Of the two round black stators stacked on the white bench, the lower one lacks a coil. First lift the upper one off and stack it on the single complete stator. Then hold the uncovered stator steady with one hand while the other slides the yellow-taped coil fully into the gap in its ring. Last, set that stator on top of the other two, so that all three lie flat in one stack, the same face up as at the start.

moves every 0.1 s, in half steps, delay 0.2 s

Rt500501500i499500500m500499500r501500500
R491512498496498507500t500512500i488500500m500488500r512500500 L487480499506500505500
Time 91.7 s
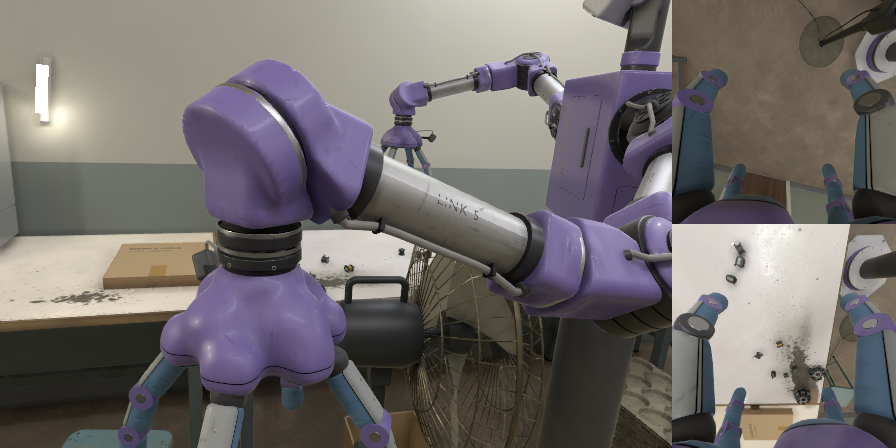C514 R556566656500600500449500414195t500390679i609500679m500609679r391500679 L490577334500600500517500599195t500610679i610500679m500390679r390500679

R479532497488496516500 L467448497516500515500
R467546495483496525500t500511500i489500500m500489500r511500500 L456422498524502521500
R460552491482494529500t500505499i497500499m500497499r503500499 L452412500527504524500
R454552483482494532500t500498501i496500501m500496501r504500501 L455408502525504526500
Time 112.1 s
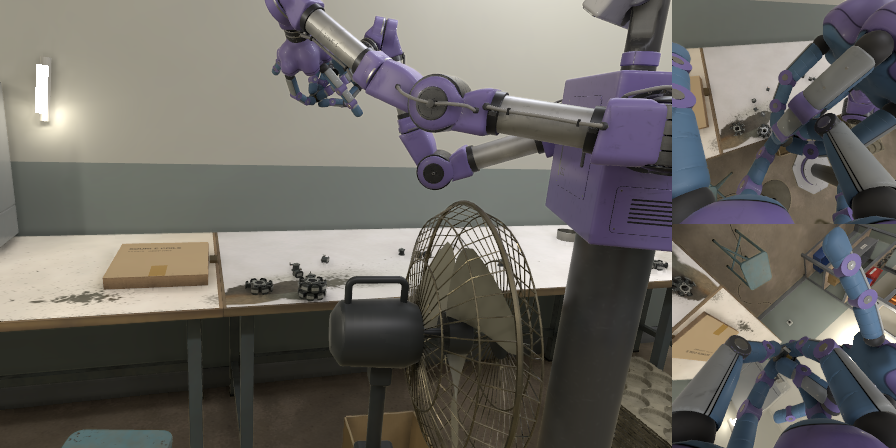C514 R489501572439563452441423474018t500480678i518501679m500518678r482500679 L488501571521571568562437547013t500517678i642500661m500484677r358500661

R500502503t500499500i501500500m500501500r499500500 L498498496i492500505r508500505
R502502504t500497500i503500500m500503500r497500500 Lt500475483i492500505r508500505
R502504507t500495500i504500500m500504500r495500500 Li492500505r508500505
R505514524t500482500i517499499m499518499r481499499 Li492500505r508500505
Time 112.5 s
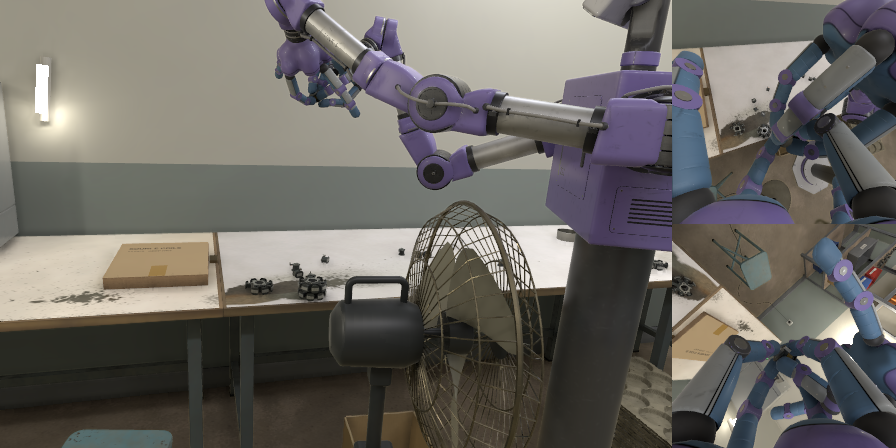C514 R490501572439563452442423474022t500479678i521501680m500520679r481501679 L488501570521571568562437547012t500516677i632500668m500484677r368500668

R508526545t500475500i532498497m499532497r471499499 Li492500504r508500504
R511540572t500470500i545495494m499545494r463500500 Li492500504r508500504
R513548587503500500500t500466501i552496491m499554492r461500501 Li493500504m502535474r507500504
R507560587507502501500t500460501i547498495m500541499r460500501
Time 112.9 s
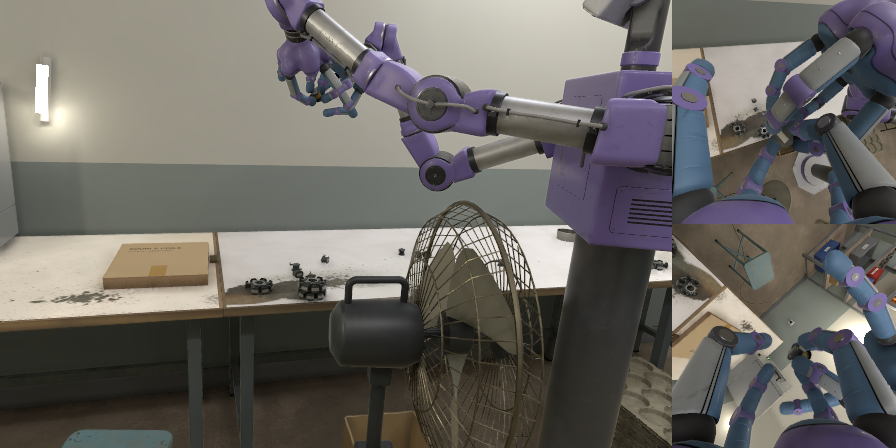C514 R491505579439563453441423474064t500458678i544501679m500542678r461500678 L488501570521571568562437547012t500516677i623500673m499484677r377500673

R497572578513504501500t500465500i532500502m500531503r462500500 L501500501500500500500i496500502r504500502
R479584553515504498500t500475499i514501504m500514504
R462592530517504499500i502501505m500505503
R451598512517506499500
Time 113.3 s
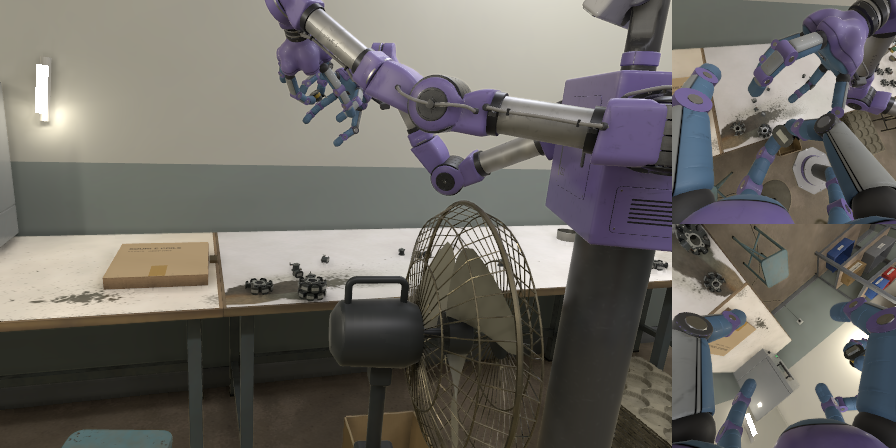C514 R491519596438566458441425470160t500414680i596499675m500593677r414500680 L488501570520571568562437547012t500516677i617500676m499484677r383500676

R446598506517506499500t500498500
R443596500518506498500
R443596500518506498500
R443596500517506499500
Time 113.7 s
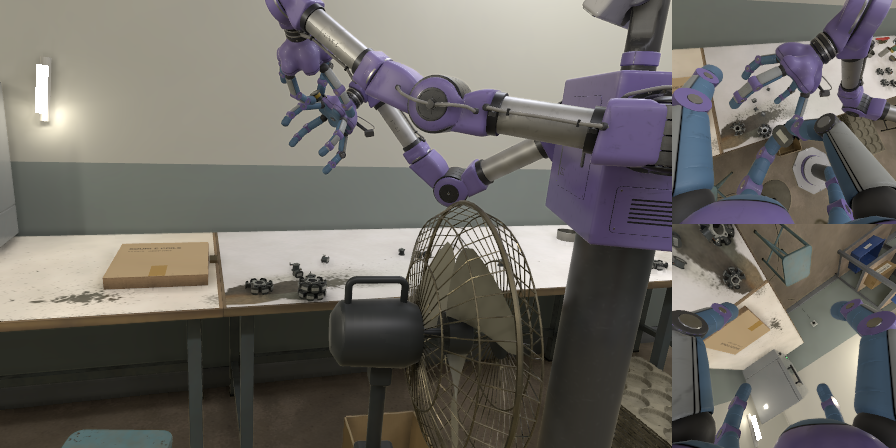C514 R481539600437571468439430463170t500405679i596500679m500595679r406500679 L488501570521571568562437547012t500516677i616500677m499484677r384500677

R445596501518506500500
R443598500520506499500
R443596500518506498500
R443596500517506499500
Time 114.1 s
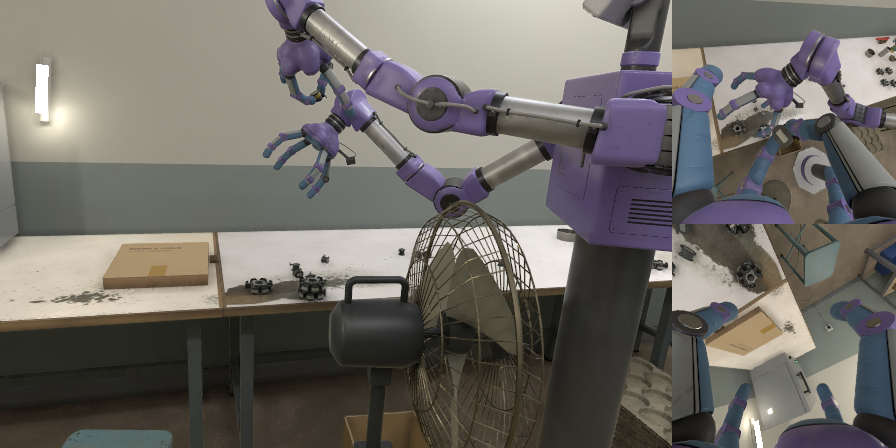C514 R469560601438575479437436456170t500405679i595500679m500595679r406500679 L488501570521571568562437547012t500516677i616500677m499484677r384500677

R445596499517506499500
R443596497518506498500
R443594497518506498500
R443594500518506498500
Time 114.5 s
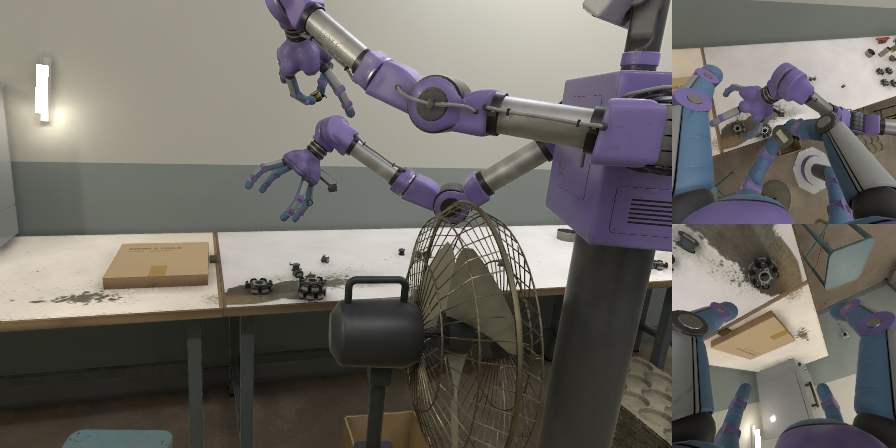C514 R457581601439579490434443451170t500405679i595500679m500595679r406500679 L488501570521571568562437547012t500516677i616500677m499484677r384500677

R443596500518504498500
R446596497518504498500
R452596497517504499500
R466590496517504499500 L500500500
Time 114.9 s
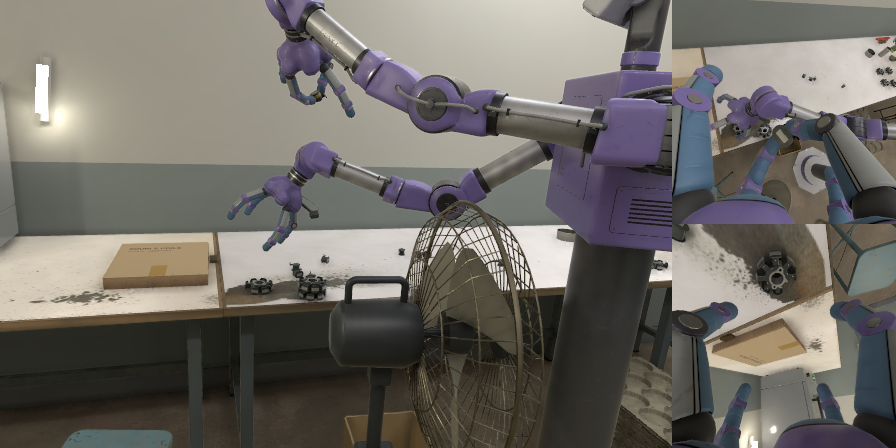C514 R445602603441581502432452445170t500405679i595500679m500595679r406500679 L488501570520571568562437547012t500516677i616500677m499484677r384500677

R480582495514504499500
R490564496
R496544499
R500522497
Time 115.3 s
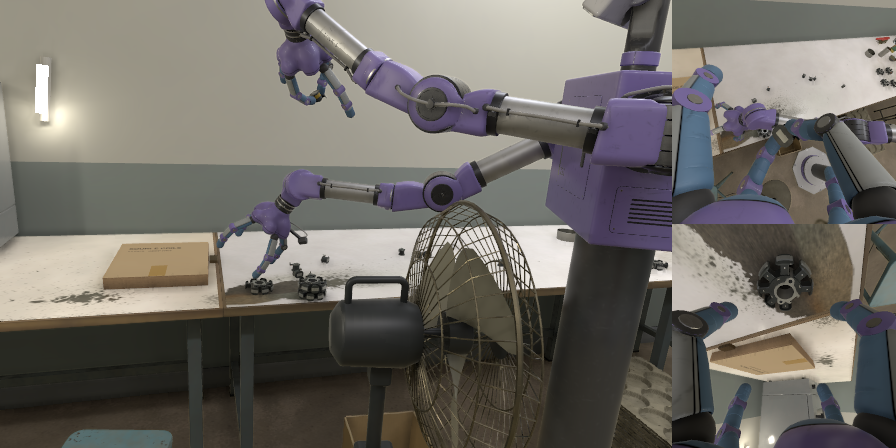C514 R439620603443581511430459442170t500405679i595500679m500595679r406500679 L488501570521571568562437547012t500516677i616500677m499484677r384500677

hold
hold
hold
R498524496500498497500t500506500i495500500m500494500r506500500
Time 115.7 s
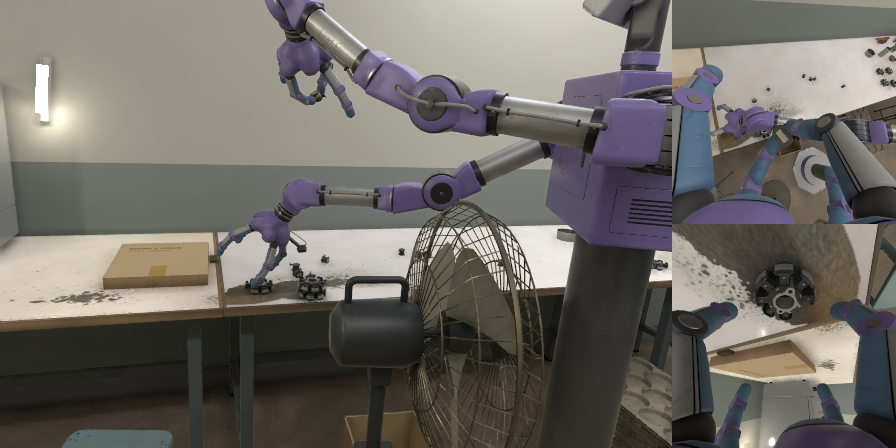C514 R439624603442581512430458442170t500405679i595500679m500595679r406500679 L488501570521571568562437547012t500516677i616500677m499484677r384500677

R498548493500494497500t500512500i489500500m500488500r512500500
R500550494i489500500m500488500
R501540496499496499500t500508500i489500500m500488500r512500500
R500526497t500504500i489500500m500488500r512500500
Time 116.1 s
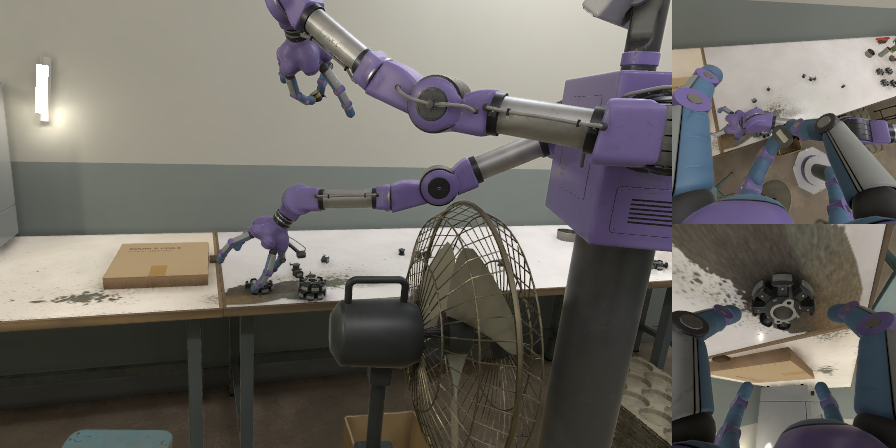C514 R439631602443582510431459441154t500413679i588500679m500587679r413500679 L487501570521571568562437547012t500516677i616500677m499484677r384500677

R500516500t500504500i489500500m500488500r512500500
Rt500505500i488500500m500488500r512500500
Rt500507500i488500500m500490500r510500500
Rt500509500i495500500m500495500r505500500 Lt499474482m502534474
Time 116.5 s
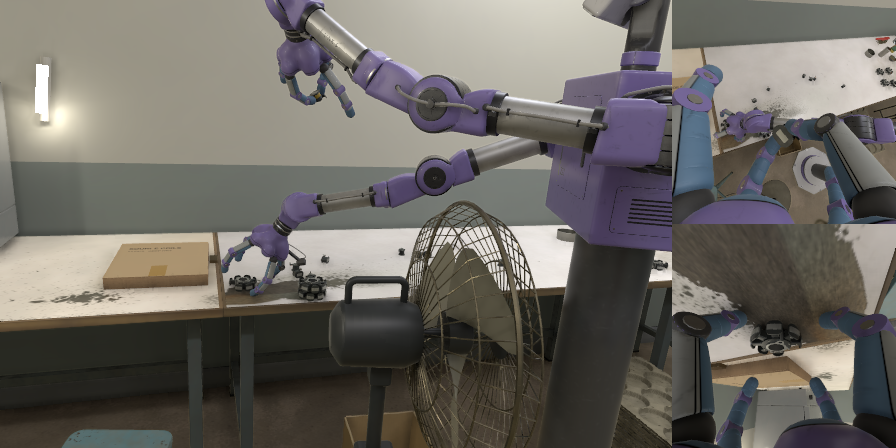C514 R439636601443582509431459440134t500420679i576500679m500573679r427500679 L488501570521571568562437547012t500516677i616500677m499484677r384500677

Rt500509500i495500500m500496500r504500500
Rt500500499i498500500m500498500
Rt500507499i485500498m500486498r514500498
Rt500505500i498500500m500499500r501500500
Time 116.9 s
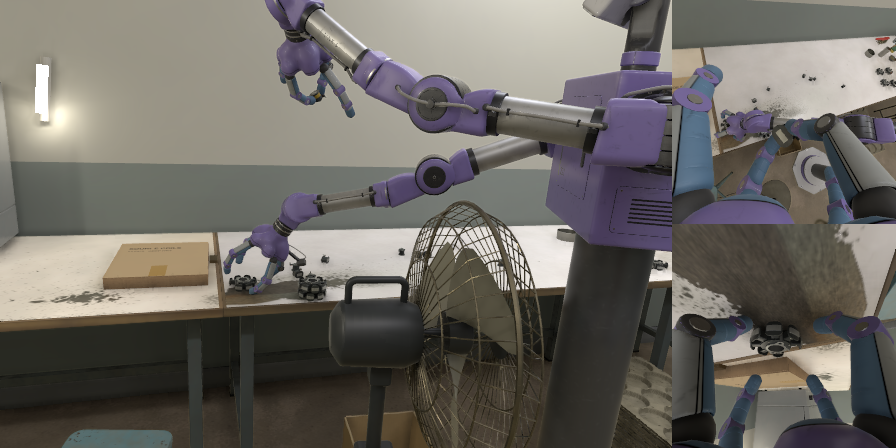C514 R439636601443582509431459440117t500430679i567500679m500566679r434500679 L488501570521571568562437547012t500516677i616500677m500484677r384500677

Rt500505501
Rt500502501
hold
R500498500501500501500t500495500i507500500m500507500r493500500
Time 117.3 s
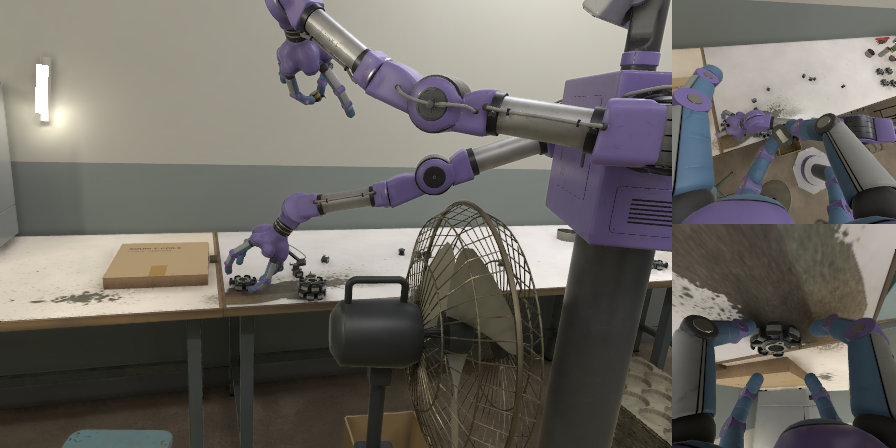C514 R439636601443582509431459440109t500434679i563500679m500563679r437500679 L488501570521571568562437547012t500516677i616500677m501484677r384500677

R494486503503500506500t500483500i518500500m500518500r482500500
R488472505502500513500t500476500i524500500m500525500r475500500
R481462509502498521500
R475466513504498528500
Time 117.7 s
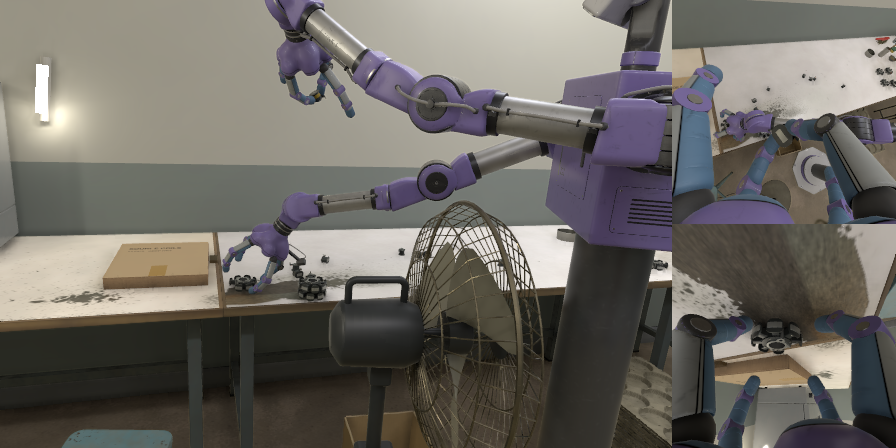C514 R438634602441580510432458440130t500424679i574500679m500574679r426500679 L488501570521571568562437547012t500516677i616500677m501484677r384500677

R470474516505498534500
R470484516506498535500 Lm499535474
R478494512504498528500i501500500
R488500508502498518500
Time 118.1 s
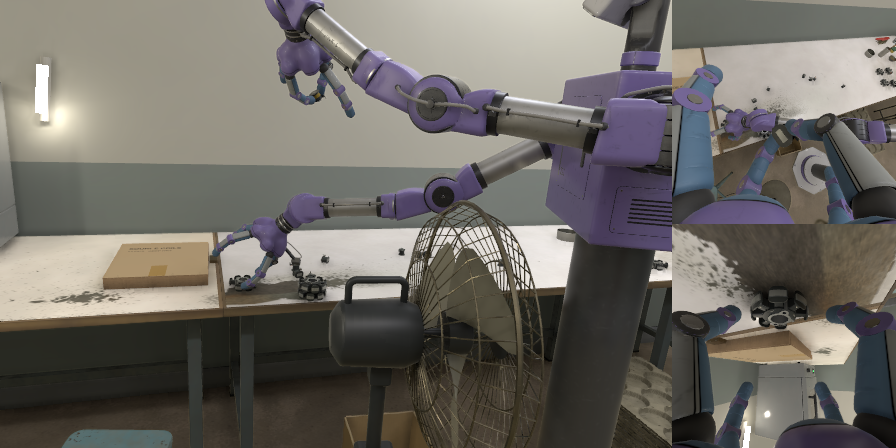C514 R432627604426566511443447437160t500410679i589500679m500589679r411500679 L488501570521571568562437547012t500516677i616500677m501484677r384500677

hold
R499500501
hold
hold
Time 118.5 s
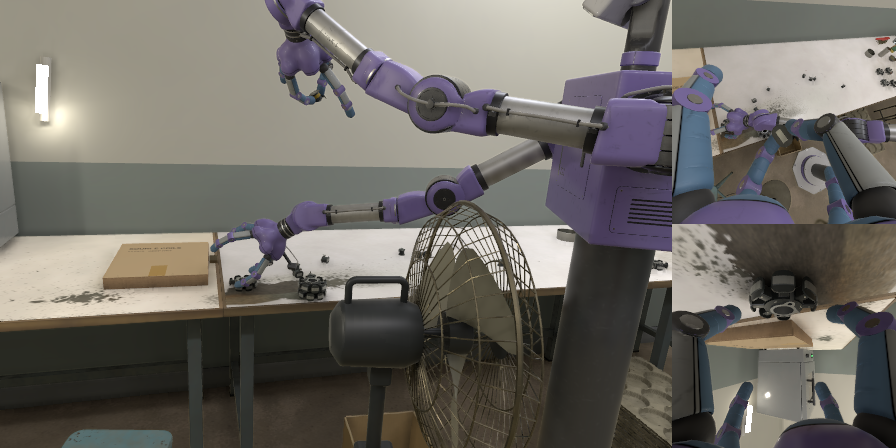C514 R429626606419558511450442436160t500410679i589500679m500590679r410500679 L488501570521571568562437547012t500516677i616500677m501484677r384500677

R500512500500500503500t500512500i489500500m500488500r511500500
R500524500502500504500
R500530500502500504500t500511500i489500500m500488500r511500500
R500524500502500504500t500505500i489500500m500488500r512500500
R501520501500500503500i489500500m500488500r512500500
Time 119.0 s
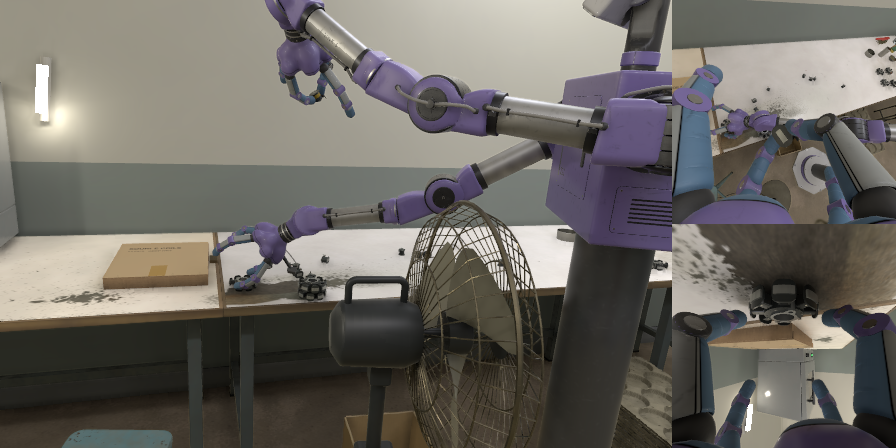C514 R429629606418556512451442435140t500421679i580500679m500580679r419500679 L488501570521571568562437547012t500516677i616500677m501484677r384500677

R501514501t500503500i488500500m500489500r512500500
Rt500506500i502500500m500495500r505500500 Lm498534475
Rt500497500i499499500m500499500r501500500
Rt500509499i483498497m500484497r516500497
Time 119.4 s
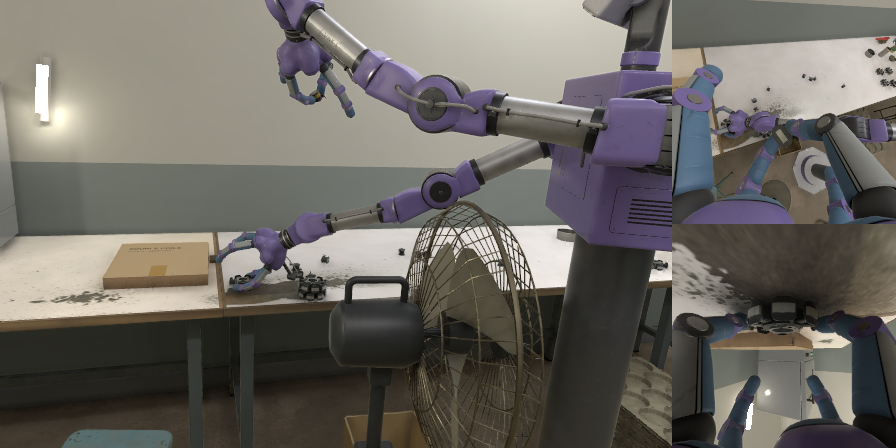C514 R429633606417554512452441435124t500424679i570501679m500567679r432500679 L488501570521571568562437547012t500516677i616500677m501484677r384500677

Rt500520497i462498492m500467492r533500492
Rt500533494i452498486m500456486r544500486
Rt500531494i461493488m500470489r530500489
Rt500531494i470481491m500484495r516500495
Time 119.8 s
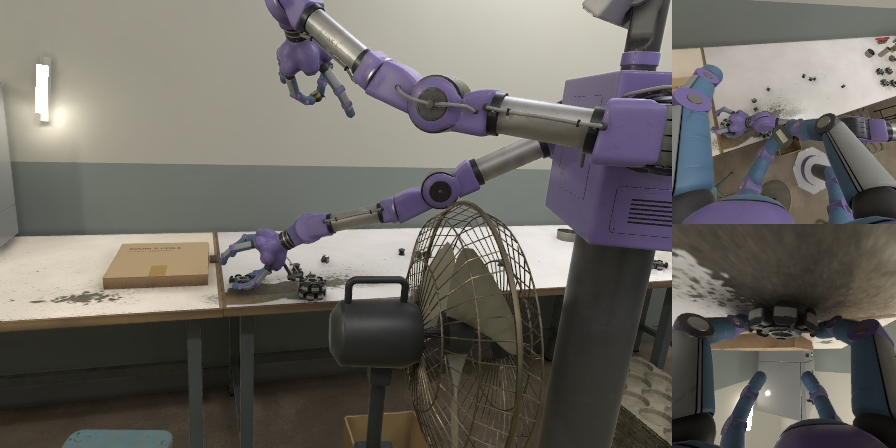C514 R429633606417555512452441435100t500427679i560508677m500546675r453500675 L488501570521571568562437547012t500516677i616500677m500484677r384500677

Rt500522497i484482497m500505505r494500505
Rt500515498i494481501m500516509r483500509
Rt500511499i498481502m500520509r480500509
R499498499t500508499i500481501m500517505r483500505
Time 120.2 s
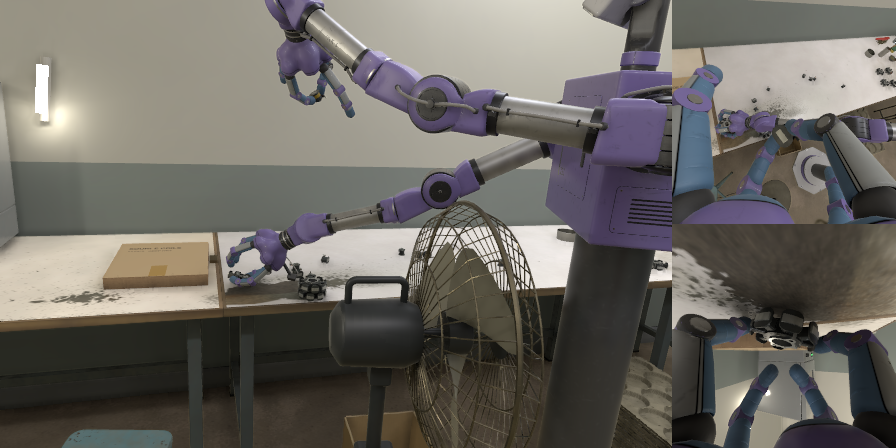C514 R429633606417555512452441435077t500431678i549519675m500527670r472500670 L488501570521571568562437547012t500516677i616500677m500484677r384500677

R497498500t500507500i499484501m500512503r488500503
Rt500505500i497488500m500509502r491500502
R500498500t500504500i496491500m500507501r493500501
Rt500504500i495492500m500506501r495500501
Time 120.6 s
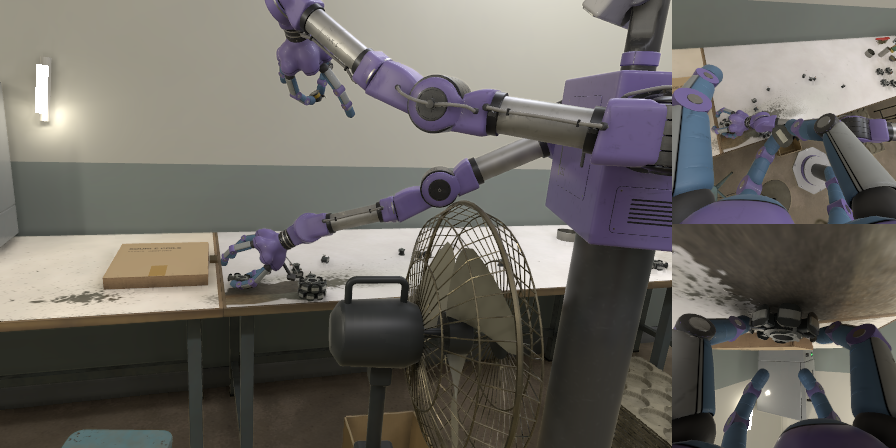C514 R429633606417554512452441435099t500428679i560511678m500547677r452500677 L488501570521571568562437547012t500516677i616500677m500484677r384500677

Ri495492500r496500501
R500488500i496492500m500503501
R500468500i493494499m500501500r499500500
R501452501t500507500i489496498m500496499r504500499
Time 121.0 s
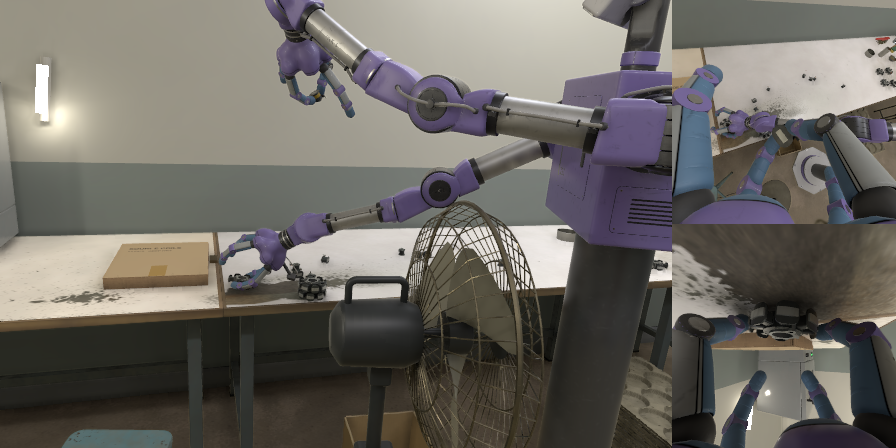C514 R429633606417555512452441435108t500426679i563508679m500554678r446500679 L488501570521571568562437547012t500516677i616500677m500484677r384500677

R510442504501500499500i486498497m500494498r506500498
R519436503503500497500t500508499i486498497m500494498r506500498
R540448506503500497500i489496498m500497499r503500499
R563468511i493494500m500501501r499500501
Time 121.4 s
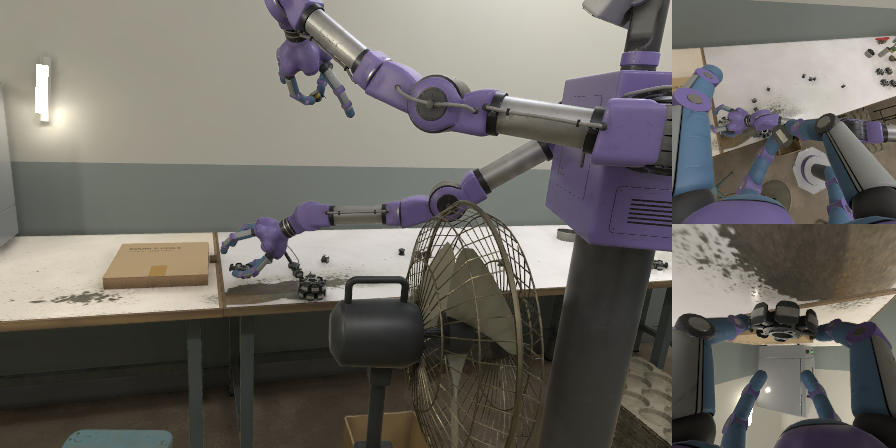C514 R431623606418555512451442435104t500426679i560509678m500550677r449500677 L487501570521571568562437547012t500516677i616500677m500484677r384500677

R582490517503500497500t500506500i495492500m500504501r496500501
R592496521503500497500i496491500m500505501r495500501
R597500521503500497500t500505500i496491500m500504501
R603502520503498497500i497492500m500503501r497500501
